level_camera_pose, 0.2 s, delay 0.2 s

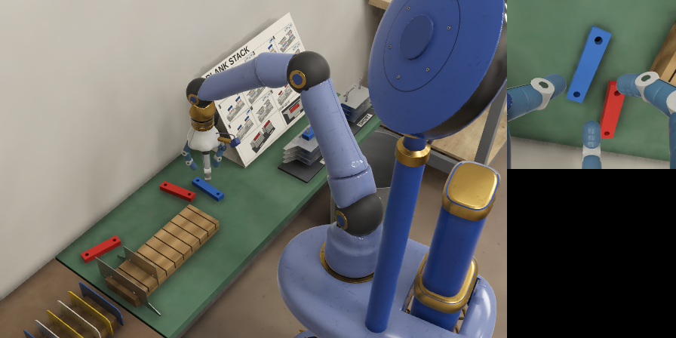R -143 1287 1323, -1 100 -6, -77 -4 -64, 50, tips 0 -33 146, 29 17 146, -29 17 146. Base. Camera 1379, -1 70 72, 100 1 0
R464822581499600494423496436050t500500500i500500500m500500500 B500500500

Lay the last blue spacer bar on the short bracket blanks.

R463832580499600499433498425050i499500500
